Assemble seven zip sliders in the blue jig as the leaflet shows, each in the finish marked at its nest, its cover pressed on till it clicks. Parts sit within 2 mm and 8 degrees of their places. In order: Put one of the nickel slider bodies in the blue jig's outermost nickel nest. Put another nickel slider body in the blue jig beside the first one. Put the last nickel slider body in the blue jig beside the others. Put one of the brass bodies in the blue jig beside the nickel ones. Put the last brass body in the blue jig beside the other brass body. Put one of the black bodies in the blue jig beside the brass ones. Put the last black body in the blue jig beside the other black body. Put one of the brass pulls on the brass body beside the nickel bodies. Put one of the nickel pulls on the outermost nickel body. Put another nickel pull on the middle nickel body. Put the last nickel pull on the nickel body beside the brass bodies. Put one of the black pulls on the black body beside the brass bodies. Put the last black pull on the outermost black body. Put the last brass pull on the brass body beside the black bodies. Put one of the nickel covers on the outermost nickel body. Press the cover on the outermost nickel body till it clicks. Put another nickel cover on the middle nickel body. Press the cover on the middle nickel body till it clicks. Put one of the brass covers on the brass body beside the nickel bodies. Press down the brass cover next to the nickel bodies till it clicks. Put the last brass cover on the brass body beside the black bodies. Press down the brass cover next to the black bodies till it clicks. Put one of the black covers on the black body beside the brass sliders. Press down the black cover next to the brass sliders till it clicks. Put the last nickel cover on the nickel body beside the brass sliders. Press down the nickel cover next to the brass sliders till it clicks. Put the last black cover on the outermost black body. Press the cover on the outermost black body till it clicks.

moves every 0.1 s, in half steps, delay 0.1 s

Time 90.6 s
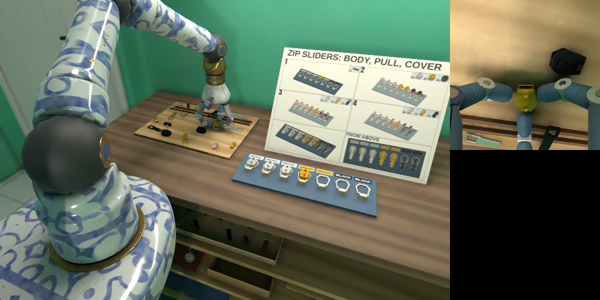C535 R491620461500600501427499569032t500476633i521512633m479512633e441520408

Rt500503500i498499500m503499500
Rt500506500i496498500m505498500
Ri496498500
Rt500504500i496498500m504498500
Rt500503500i498499500m502499500
Rt500500499i498499498m502499498
Rt500501498i495497497m505497497
hold
Rt500503498
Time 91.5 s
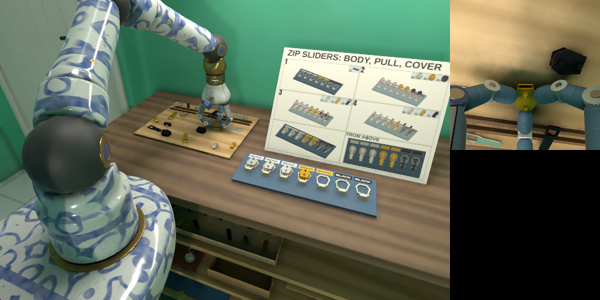C535 R491620461500600501427499569022t500481632i517510632m484509632e441520408

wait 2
R500492500i496497498
R501480498
R508466488
R517458473500502500500
R536464448500504500500
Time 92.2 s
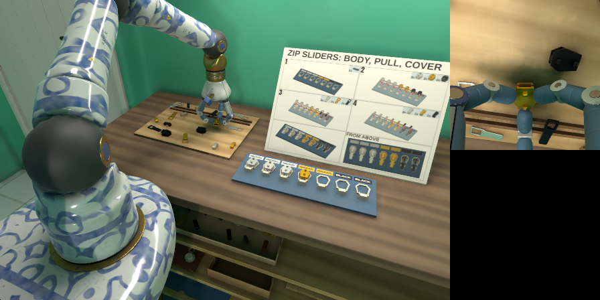C535 R492616460500600501427499569022t500481632i517510633m484509632e441518407

R553478426500504500500e518466477
R560490416500504500500e523472480
R561498414498504499500i496496497m503498499e529476481
R561500414498504499500e536480482
R562500417500504500500e539482483
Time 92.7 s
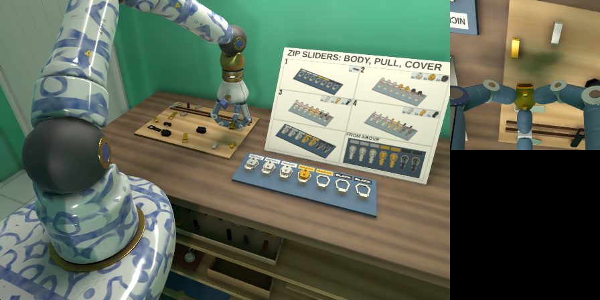C535 R506611440500600501430499571022t500481632i517510633m485509632e446508401

R566498419500506500500e543488485
R569498420498506499500
R572500424498504499500
R575500427498504499500
R581498433498506499500e557512492
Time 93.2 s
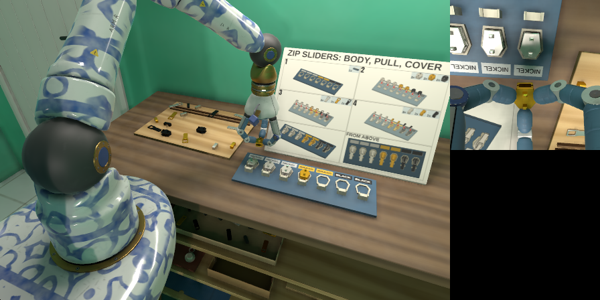C535 R527611416500600501434499575022t500481632i517510633m485508633e463505395

R581498437500506500500e559518493
R583500438500504500500e563518488
R583502438501504498500t500504498i496495497m502498498e565520485
R577506442501504498500
R569508449499504497500
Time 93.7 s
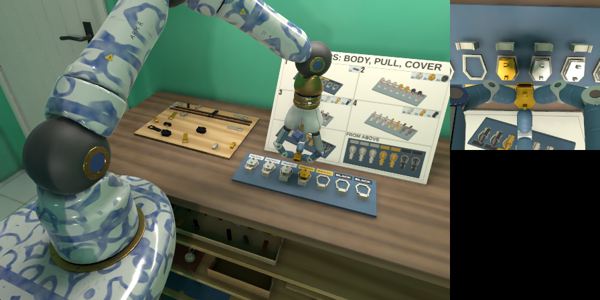C535 R548611400500600501437499577022t500481632i517510633m485508633e477509392

R552510461499504497500
R535512474501504498500
R518508486
hold
hold
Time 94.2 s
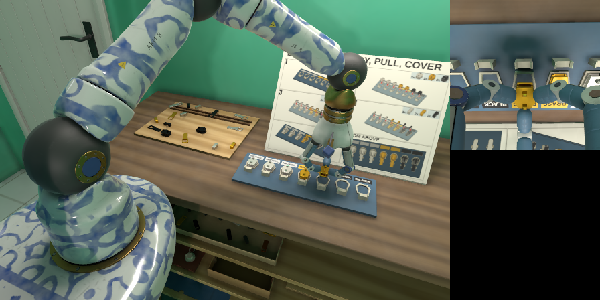C535 R561614390501600501439499579022t500480633i517509633m485508632e488514389

hold
R500510500501500498500
R499518502504498497500
R499520502
R500520500503498499500e505508504
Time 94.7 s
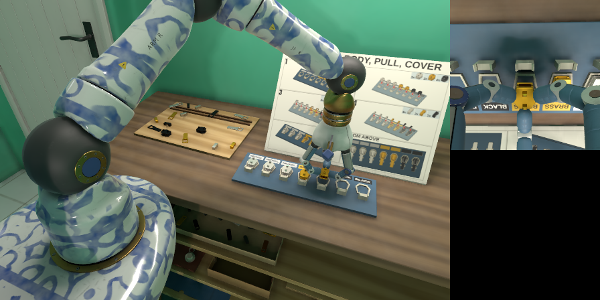C535 R561616391502600503439499579022t500480633i517509633m485508632e488514389

R500516500
R500510500501500498500
hold
Rt500503498i497497498m501499500
R500500500t500501499i499499499
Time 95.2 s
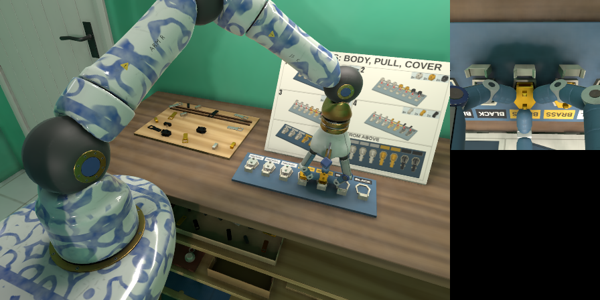C535 R561619391503600504438499579022t500480633i517509633m485508632e489516389

Rt500499500i501500500m500501500
Rt500498500i501501500m499501500
Rt500498500i502501500m498501500
Rt500496500i503502500m495503500
Ri503502500
